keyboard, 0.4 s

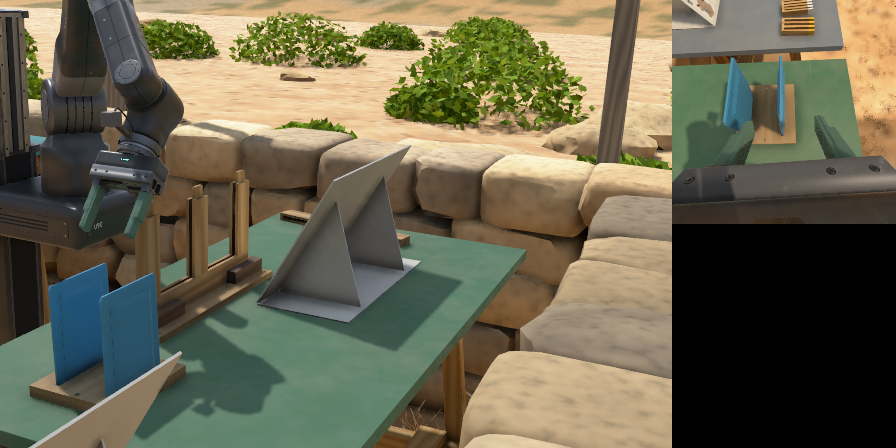R -339 392 1334, -22 77 -60, -94 0 35, 72. Base. Camera 615, 1 27 96, 100 -4 0

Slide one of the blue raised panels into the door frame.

> a22 f16 s71 i5 e3 l4
